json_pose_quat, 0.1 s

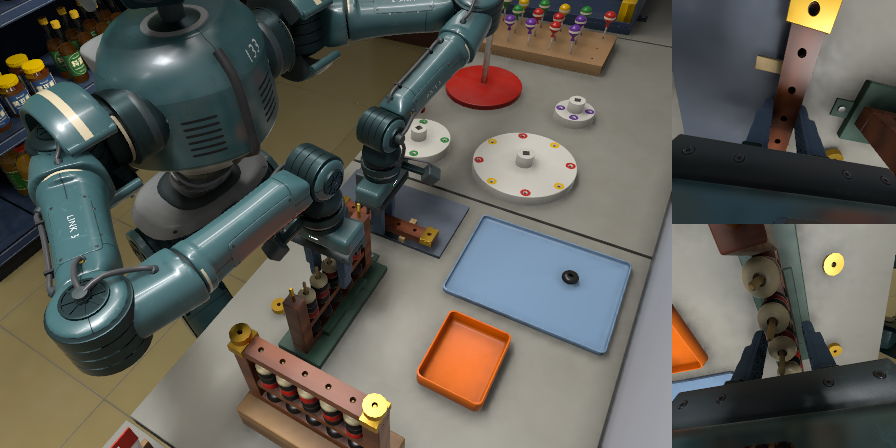R 351 -46 93, 0 1 -100, -98 -17 0, 42. L 306 140 25, 0 0 -100, 18 -98 0, 25. Base. Camera 743 -386 744, -51 47 -72, 74 67 -8
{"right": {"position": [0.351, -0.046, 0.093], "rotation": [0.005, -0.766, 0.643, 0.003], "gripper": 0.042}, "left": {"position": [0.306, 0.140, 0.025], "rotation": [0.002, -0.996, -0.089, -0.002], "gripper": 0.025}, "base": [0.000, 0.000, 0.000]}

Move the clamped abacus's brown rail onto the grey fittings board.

{"right": {"position": [0.351, -0.047, 0.093], "gripper": 0.014}, "left": {"position": [0.306, 0.140, 0.024], "gripper": 0.042}}
